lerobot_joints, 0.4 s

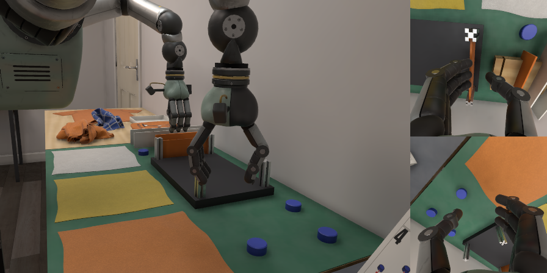R joints 145 76 -140 142 -84 9 6, 334 -351 145, 1 0 -100, -82 58 -1, 59, tips 0 -39 145, 23 38 147, 0 38 147, -23 38 147. L joints 116 38 -118 125 -65 9 84, 436 150 120, 1 -7 -100, 1 100 -7, 24, tips 0 22 145, 23 -20 146, 0 -20 146, -23 -20 147. Torso joints 656. Base. Camera 66 -795 330, 44 87 -23, 90 -44 4
{"right_j1.pos": 145.1, "right_j2.pos": 76.5, "right_j3.pos": -139.8, "right_j4.pos": 142.0, "right_j5.pos": -83.5, "right_j6.pos": 9.4, "right_j7.pos": 6.1, "right_grip.pos": 47, "right_thumb_x.pos": 0.0, "right_thumb_y.pos": -38.8, "right_thumb_z.pos": 145.2, "right_index_x.pos": 23.0, "right_index_y.pos": 37.7, "right_index_z.pos": 146.8, "right_middle_x.pos": 0.0, "right_middle_y.pos": 37.7, "right_middle_z.pos": 146.6, "right_ring_x.pos": -23.0, "right_ring_y.pos": 37.7, "right_ring_z.pos": 146.8, "left_j1.pos": 115.7, "left_j2.pos": 37.7, "left_j3.pos": -118.2, "left_j4.pos": 124.6, "left_j5.pos": -64.8, "left_j6.pos": 9.4, "left_j7.pos": 84.1, "left_grip.pos": 19, "left_thumb_x.pos": 0.0, "left_thumb_y.pos": 21.7, "left_thumb_z.pos": 144.6, "left_index_x.pos": 23.0, "left_index_y.pos": -19.7, "left_index_z.pos": 146.4, "left_middle_x.pos": 0.0, "left_middle_y.pos": -19.6, "left_middle_z.pos": 146.4, "left_ring_x.pos": -23.0, "left_ring_y.pos": -20.1, "left_ring_z.pos": 146.6, "t1.pos": 655.6, "forward.pos": 0.0, "left.pos": 0.0, "turn_left.pos": 0.0}

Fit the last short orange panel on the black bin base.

{"right_j1.pos": 145.2, "right_j2.pos": 76.4, "right_j3.pos": -139.8, "right_j4.pos": 142.0, "right_j5.pos": -83.6, "right_j6.pos": 9.5, "right_j7.pos": 6.1, "right_grip.pos": 47, "right_thumb_x.pos": 0.0, "right_thumb_y.pos": -38.9, "right_thumb_z.pos": 145.2, "right_index_x.pos": 23.0, "right_index_y.pos": 38.0, "right_index_z.pos": 146.8, "right_middle_x.pos": 0.0, "right_middle_y.pos": 37.4, "right_middle_z.pos": 147.3, "right_ring_x.pos": -23.0, "right_ring_y.pos": 38.0, "right_ring_z.pos": 146.8, "left_j1.pos": 117.7, "left_j2.pos": 44.0, "left_j3.pos": -121.3, "left_j4.pos": 123.3, "left_j5.pos": -67.5, "left_j6.pos": 10.2, "left_j7.pos": 76.3, "left_grip.pos": 19, "left_thumb_x.pos": 0.0, "left_thumb_y.pos": 22.1, "left_thumb_z.pos": 144.6, "left_index_x.pos": 23.0, "left_index_y.pos": -19.8, "left_index_z.pos": 146.3, "left_middle_x.pos": 0.0, "left_middle_y.pos": -19.9, "left_middle_z.pos": 146.4, "left_ring_x.pos": -23.0, "left_ring_y.pos": -19.7, "left_ring_z.pos": 146.0, "t1.pos": 655.1, "forward.pos": 0.0, "left.pos": 0.0, "turn_left.pos": 0.0}
